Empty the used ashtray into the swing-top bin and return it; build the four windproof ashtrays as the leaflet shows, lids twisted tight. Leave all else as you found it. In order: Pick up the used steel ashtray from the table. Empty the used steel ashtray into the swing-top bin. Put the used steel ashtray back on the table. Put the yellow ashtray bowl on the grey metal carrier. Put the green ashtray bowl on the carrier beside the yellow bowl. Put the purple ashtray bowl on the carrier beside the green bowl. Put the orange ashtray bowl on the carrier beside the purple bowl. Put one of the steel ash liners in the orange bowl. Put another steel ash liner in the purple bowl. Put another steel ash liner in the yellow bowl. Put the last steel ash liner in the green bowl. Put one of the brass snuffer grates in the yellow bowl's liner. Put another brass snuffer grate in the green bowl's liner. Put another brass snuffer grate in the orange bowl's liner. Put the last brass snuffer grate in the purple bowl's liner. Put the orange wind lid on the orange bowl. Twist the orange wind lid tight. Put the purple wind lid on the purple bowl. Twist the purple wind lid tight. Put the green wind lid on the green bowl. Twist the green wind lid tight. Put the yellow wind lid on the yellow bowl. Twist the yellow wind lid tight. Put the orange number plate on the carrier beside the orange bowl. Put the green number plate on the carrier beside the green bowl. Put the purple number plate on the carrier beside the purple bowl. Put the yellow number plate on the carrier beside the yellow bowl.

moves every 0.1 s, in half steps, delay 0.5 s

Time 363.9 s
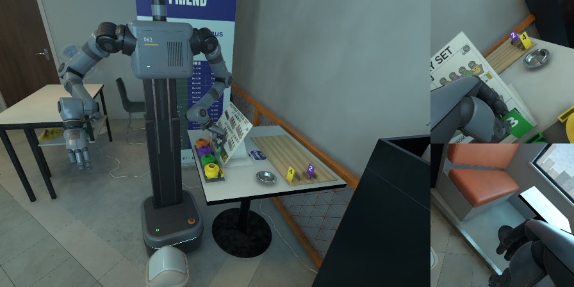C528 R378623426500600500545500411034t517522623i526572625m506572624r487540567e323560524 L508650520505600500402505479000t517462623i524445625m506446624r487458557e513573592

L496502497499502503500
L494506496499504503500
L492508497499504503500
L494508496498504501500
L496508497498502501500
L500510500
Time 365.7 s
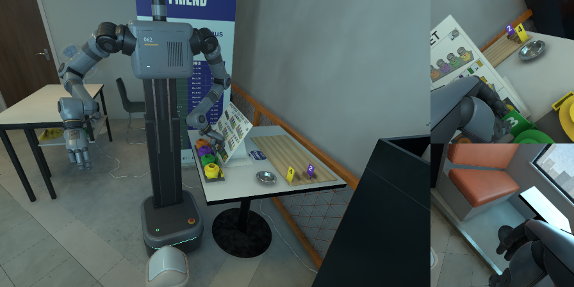C528 R378623426500600500545500411034t517522623i526572625m506572624r487540567e323560524 L506660521504600499402503479000t517462623i524445625m506446624r487458557e510575591

Lt502494498i500505498m500503499r500499499
Lt500498500i500501500m500501500r500499500
L500498500t500501500i500499500m500499500r500501500
Lt500501500i500498500m500498500r500501501
Lt500502500i500498500m500498500
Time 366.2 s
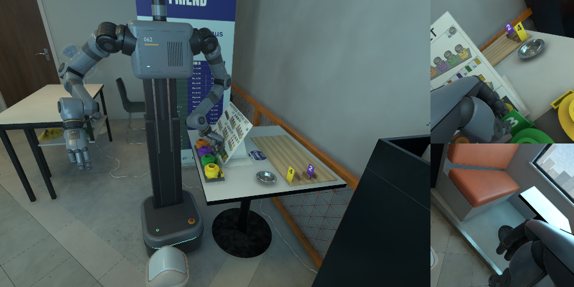C528 R378623426500600500545500411034t517522623i526572625m506572624r487540567e323560524 L506661521504600499402503479000t517462623i524445625m506446624r487458557e511576590

Lt500502500i500497500m500497500
Lt500505500i501494500m500494500r500500502
Lt500504500r500501505
Lr500502506
Lr500501506
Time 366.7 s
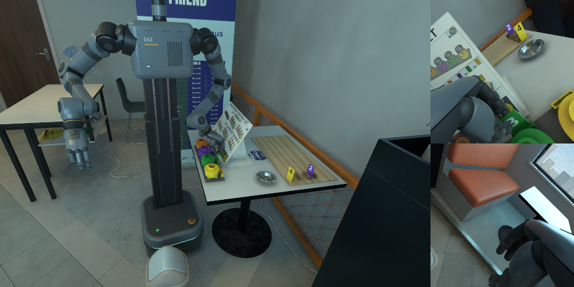C528 R378623426500600500545500411034t517522623i526572625m506572624r487540567e323560524 L506661521504600499402503479003t517463623i524444625m506444625r487458557e511576590

Lr500500504
Lr500500503
L500496500
L500488500
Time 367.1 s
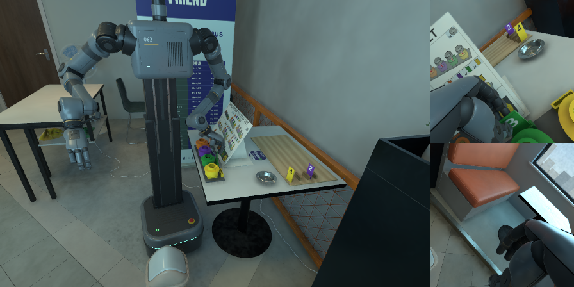C528 R378623426500600500545500411034t517522623i526572625m506572624r487540567e323560524 L506661521504600499402503479010t517466623i525440625m506440624r487458558e511576590

L500476500
L500464500
L503454496500502500500t500502500i500499500m500499500
L509454482500508500500
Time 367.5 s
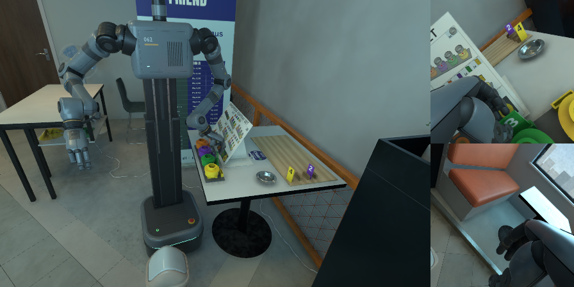C528 R378623426500600500545500411034t517522623i526572625m506572624r487540567e323560524 L506661521504600499402503479014t517468623i525437625m506438625r487460566e511576590

L520456465500516500500m500499500e531490491
L535454446501524502500e545488479
L550452436501528502500e551486476
L562454432500528500500e555480476
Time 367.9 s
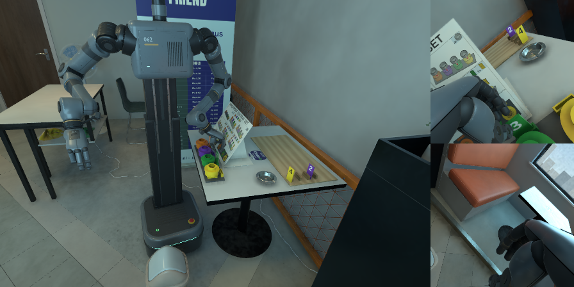C528 R378623426500600500545500411034t517522623i526572625m506572624r487540567e323560524 L506656521504600499402503479014t517468623i525437625m506438625r487460566e511574591

L573460436500526500500e557474475
L581466443500524500500e555468481
L589470450500520500500e553462484
L596476460498516501500e548458489
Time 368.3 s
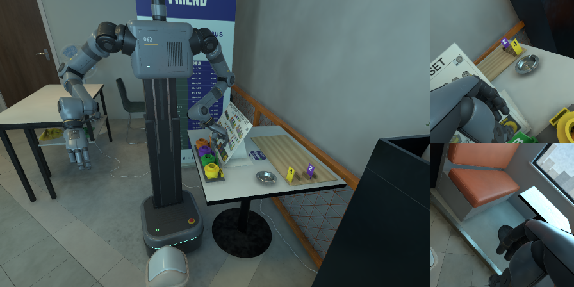C528 R378623426500600500545500411034t517522623i526572625m506572624r487540567e323560524 L509647516503600499401503488017t517470623i525437625m506437625r487460566e517572590

L600482467498510501500
L602488475500506500500
L604492480
L606496488500498500500e526470489
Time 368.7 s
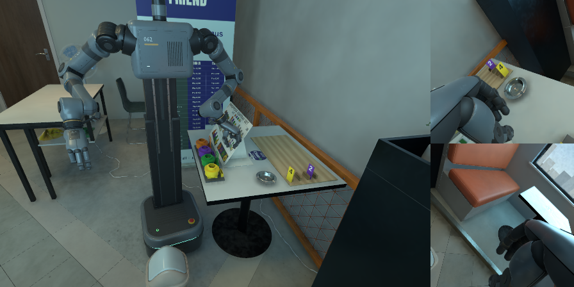C528 R378623426500600500545500411034t517522623i526572625m506572624r487540567e323560524 L526638500502600499401502510017t517470623i525437625m506437625r487460566e529567585

L606500495500496500500e525472487
L606502500500492500500e519480488
L607502503500490500500e515488486
L607502506500486500500e513494482
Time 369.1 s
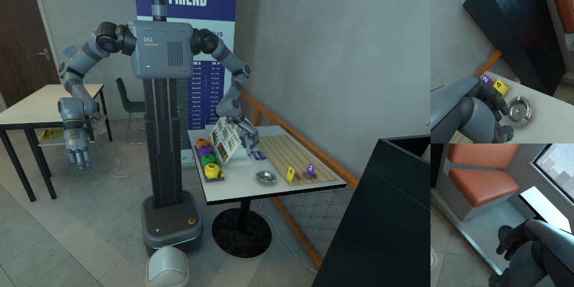C528 R378623426500600500545500411034t517522623i526572625m506572624r487540567e323560524 L547634492501600498402502519017t517470623i525436625m506437625r487460566e538559582

L606504509500484500500e511498478
L605506511500482500500e509502473
L605504511500480500500e509506469
L604504514500478500500e509510461
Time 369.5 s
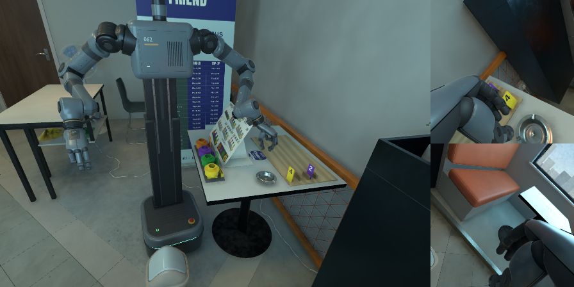C528 R378623426500600500545500411034t517522623i526572625m506572624r487540567e323560524 L570634490501600499401501516017t517470623i525436625m506437625r487460566e543553580

L604504514502478499500e509512455
L604502514501476497500e508512446
L599500512499474498500
L583498509500476500500
